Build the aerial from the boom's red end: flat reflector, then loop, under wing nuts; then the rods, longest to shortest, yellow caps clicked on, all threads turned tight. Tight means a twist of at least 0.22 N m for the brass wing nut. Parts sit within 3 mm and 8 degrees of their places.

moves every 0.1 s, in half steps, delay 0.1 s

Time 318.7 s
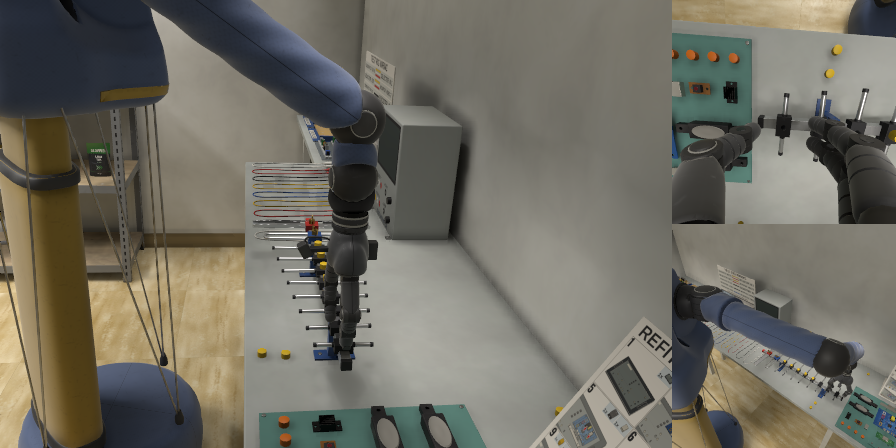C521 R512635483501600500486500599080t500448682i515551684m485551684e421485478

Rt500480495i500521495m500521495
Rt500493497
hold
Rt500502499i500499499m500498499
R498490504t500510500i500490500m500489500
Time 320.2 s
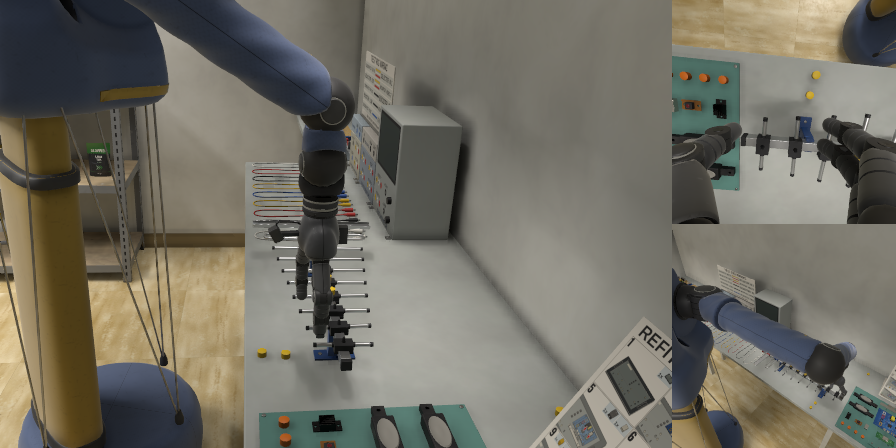C521 R497632490500600500483500599100t500434677i515559679m485555678e409482476

R441524532502496501500t500509500i500489495m500488489e479510498
R444530531t500509500i500488490m500487484e486512498
R448536531500498500500t500509499i500487483m500489487e486518498
R456544527500498500500t500511494i500489487m500490493e492530499
R463550522500496500500t500512488i500490492m500491498e503534499
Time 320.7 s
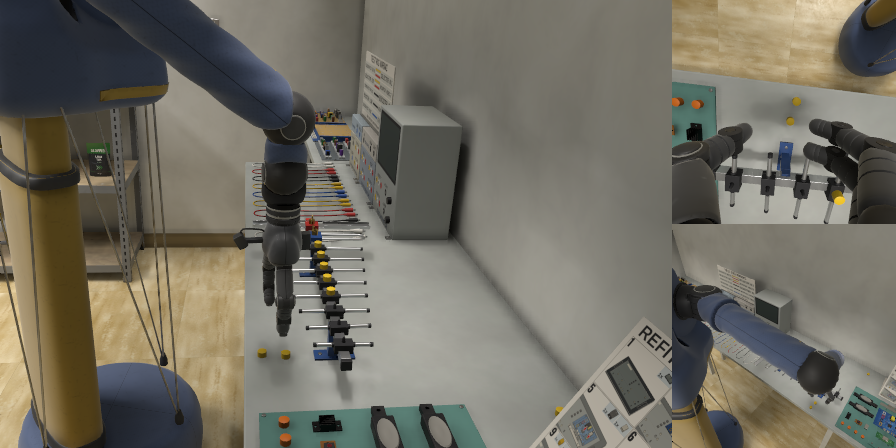C521 R482640498500600500481500598065t500448677i515538668m485534662e400484475

R472552515t500512484i500490497m500494499e512532498
R480554511500498500500t500512488i500494499m500495500e515534500
R488548508t500509494i500495500m500497500
R495538507t500507498i500497500
R498528506t500505500e514526502
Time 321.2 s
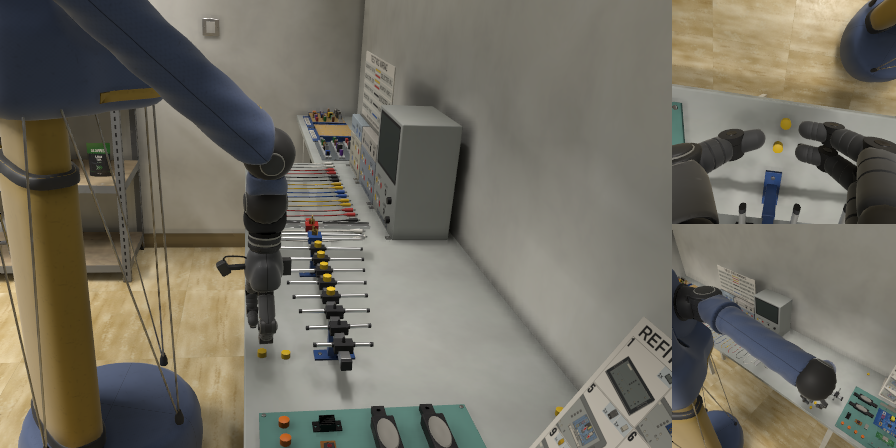C521 R475655502500600500479500598034t500468659i515526660m485524660e401492475

R498522504500498500500t500504500e510526502
R498512504t500503500
R499502502t500504499i500498499m500498499
Rt500500499i500499500m500499500
Rt500502499i500498499m500498499
